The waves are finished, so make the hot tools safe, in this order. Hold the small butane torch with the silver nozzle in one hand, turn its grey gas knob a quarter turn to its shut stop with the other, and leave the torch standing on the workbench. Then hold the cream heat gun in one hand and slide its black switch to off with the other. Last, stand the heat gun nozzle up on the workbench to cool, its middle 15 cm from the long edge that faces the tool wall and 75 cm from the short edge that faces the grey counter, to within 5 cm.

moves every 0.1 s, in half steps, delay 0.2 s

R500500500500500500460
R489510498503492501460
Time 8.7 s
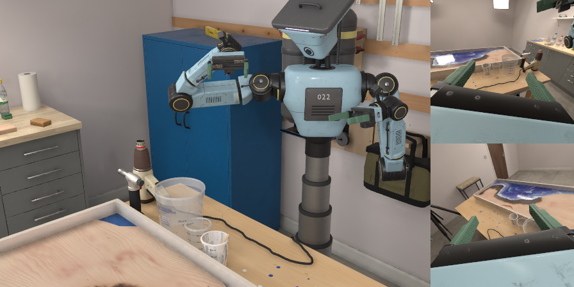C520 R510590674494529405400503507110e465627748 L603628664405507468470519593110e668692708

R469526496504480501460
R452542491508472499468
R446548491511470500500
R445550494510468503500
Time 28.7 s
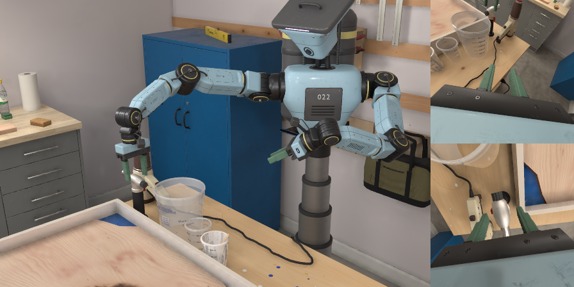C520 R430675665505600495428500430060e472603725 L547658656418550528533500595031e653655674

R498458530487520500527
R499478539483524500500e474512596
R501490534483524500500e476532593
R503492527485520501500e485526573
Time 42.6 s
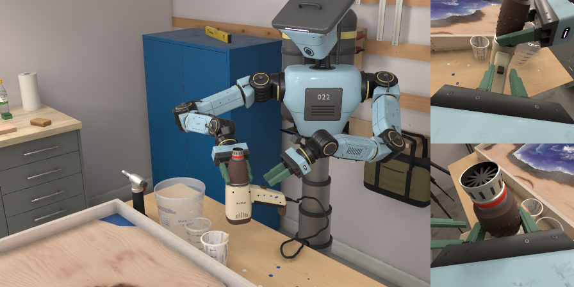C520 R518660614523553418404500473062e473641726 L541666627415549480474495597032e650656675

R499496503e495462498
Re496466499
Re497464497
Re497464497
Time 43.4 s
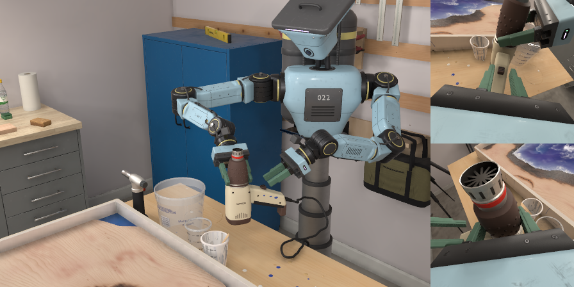C520 R518661614523553418404500473062e470625725 L541666626415549480475495597032e649656674

Re503470497
Re503466497
Re504468494
Re506466494
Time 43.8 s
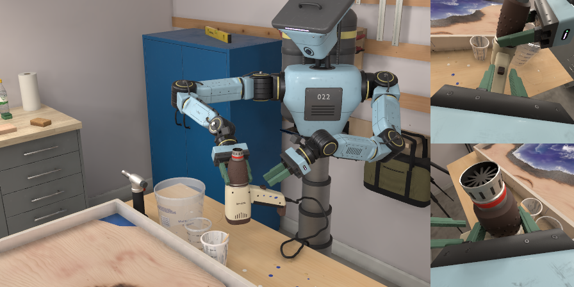C520 R518661614523553418404500473062e470618724 L541666626415549480475495597032e649655675

Re506466494
R498496501e508464493
R507498491e512476481 L511496502498500501528
R526506465e523492456 L535490509
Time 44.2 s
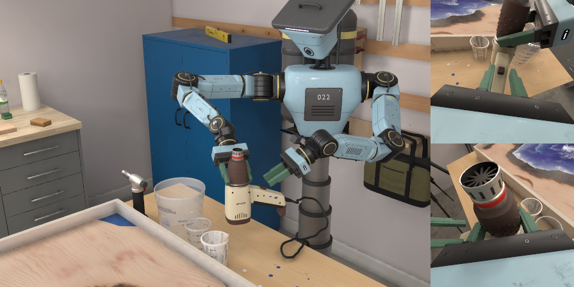C520 R518660614523553418404500473062e472611723 L541666626415549480475495597032e649656675

R547508441501498497500e539496429 L557484512499502498500
R556510423501494497500e550498419 L572488513497502497500
R551508416e559498416 L576492516497504497500e568518506
R544510415500496500500 L567496517497504499500
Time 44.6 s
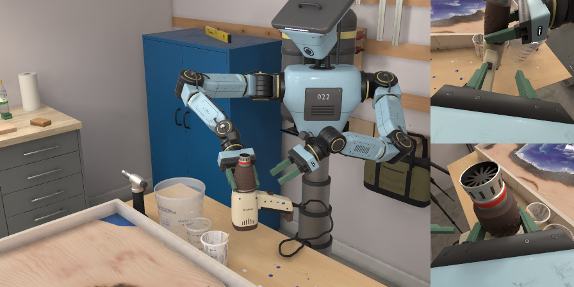C520 R525663605524553419404500471062e477607714 L549664628415549480475497597060e656657674

R540514414500496500500 L554500515497502499500
R533518414500496500500 L539502509497502499500
R527518419498498501500 L524500507499502498500
R517510435 L510498505
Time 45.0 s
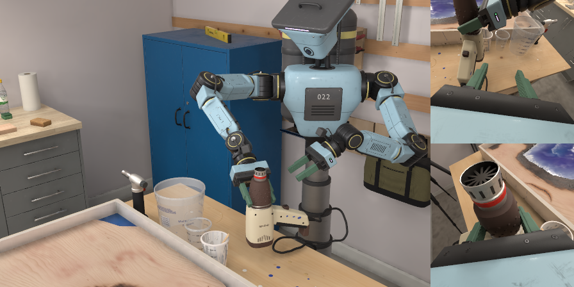C520 R535667586528553420405501467062e493606695 L563663632416550480477500597060e670660676

R513514457500500500500
R506518468
R505524471502498499500
R507532476
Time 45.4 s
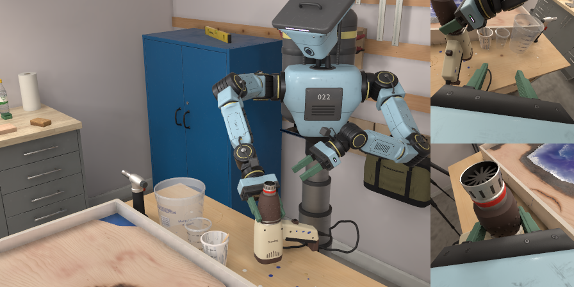C520 R540671573529553420406500466062e513605683 L565663632416550480477500597060e673660676

R504534488 L502500499
R499528496
R498522501
R501518502
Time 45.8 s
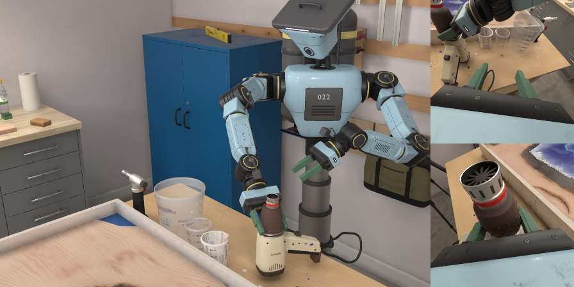C520 R541678569530554421406500465062e519614679 L565663632416550481477500597060e673660676

R501512502499500498500
R498506501
R498502501
hold
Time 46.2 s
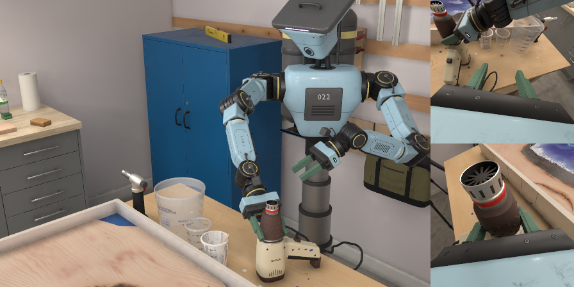C520 R541683569530553421406500465062e519619679 L565663632416550481477500597060e673660676

hold
hold
hold
hold
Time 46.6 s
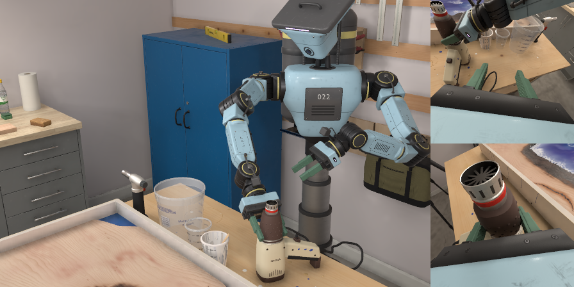C520 R541683569530553421406501465062e518619679 L565663632416550480477500597060e673660676

hold
hold
hold
hold
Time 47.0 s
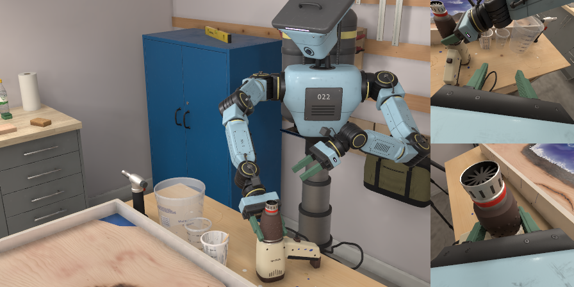C520 R541683569530553421406501465062e518619679 L565663632416550480477500597060e673660676

hold
hold
R500504500501500502538
hold
hold
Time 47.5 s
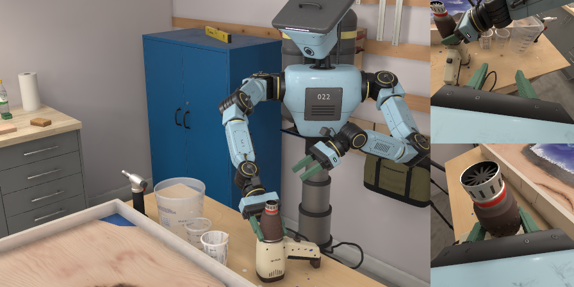C520 R541683569530553421406501465062e518620679 L565663632416550480477500597060e673660676

hold
hold
hold
hold
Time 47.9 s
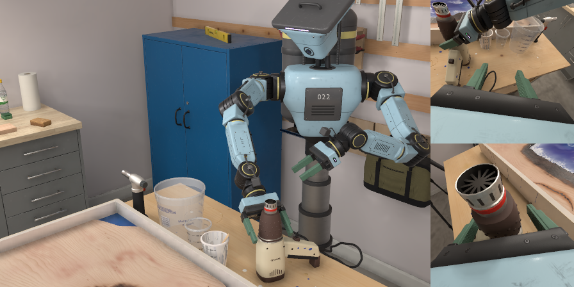C520 R540684569530553421406500465100e518620679 L565663632416550481477500597060e673660676

R494492513
R489480529
R484470544
R482466551
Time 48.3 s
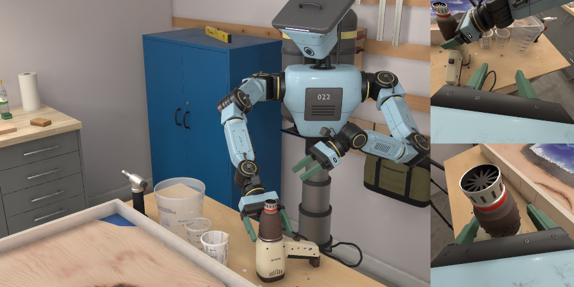C520 R540682571530553421406500465100e517618679 L565663632416550481477500597060e673660676

R480462558
R478458563
R479462560
R481466553
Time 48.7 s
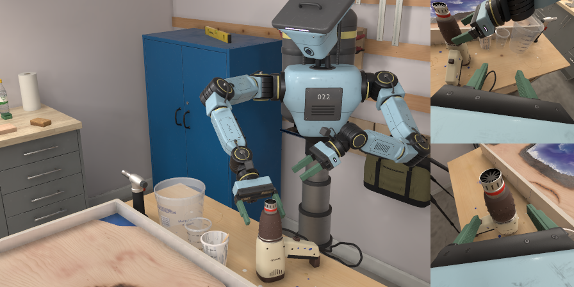C520 R536676581529553420406500465100e502610687 L565663632416550481477500597060e673660676

R486476539
R492486524
R496494512
hold
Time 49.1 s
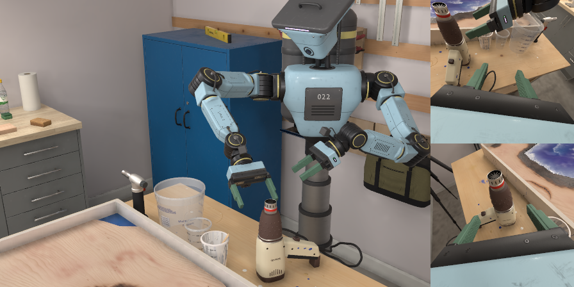C520 R532668593530553420406500465100e492603697 L565663632416550481477500597060e673660676

hold
R500500500
hold
hold
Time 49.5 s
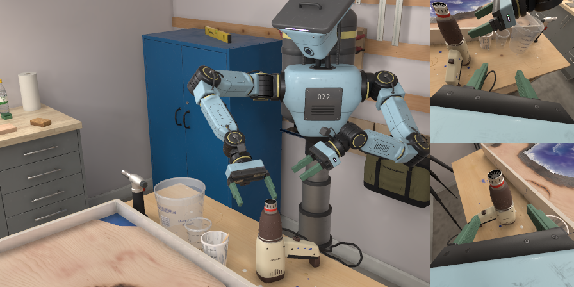C520 R531667594530553421406500465100e491602698 L565663632416550481477500597060e673660676

hold
hold
hold
hold
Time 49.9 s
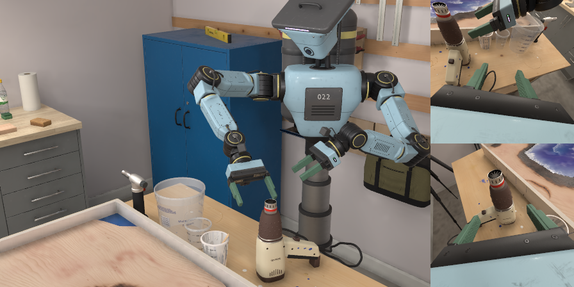C520 R531667594530553421406500465100e491601698 L565663632416550481477500597060e673660676

hold
hold
hold
hold
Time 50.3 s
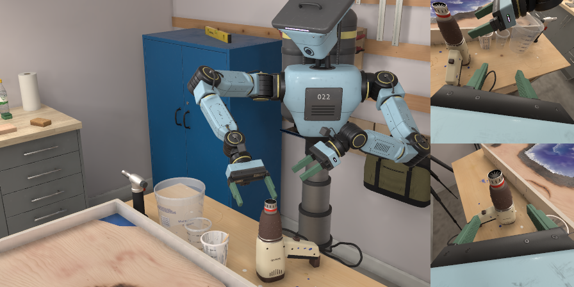C520 R531667594530553421406500465100e491601698 L565663632416550480477500597060e673660676

done
